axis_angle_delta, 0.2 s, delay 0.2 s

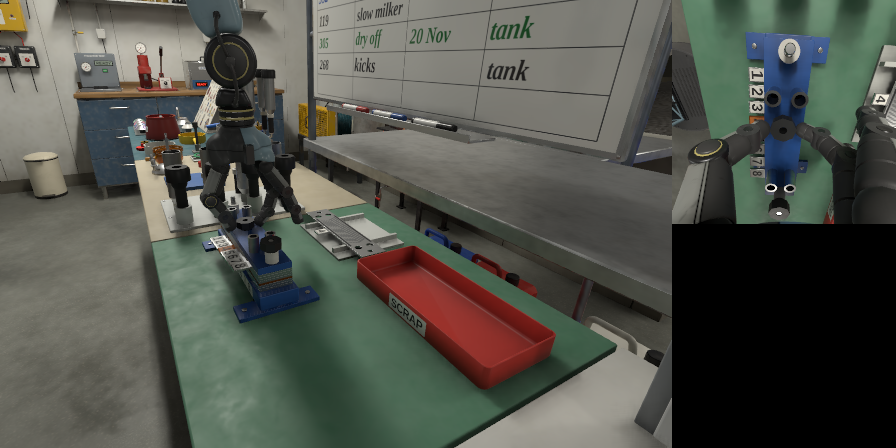R 654 23 101, 0 1 -100, 99 -15 0, 34, tips 0 -31 175, 30 101 174, 0 26 178, -30 95 177. Base. Camera 386 -614 380, 56 73 -40, 80 -60 1

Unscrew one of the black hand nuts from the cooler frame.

position: 0.0 0.0 0.0; gripper: 5.2; thumb: 0.0 -0.8 0.0; index: 0.0 1.9 -1.3; middle: 0.0 1.2 0.0; ring: 0.0 1.9 -1.1
base: 0.0 0.0 0.0
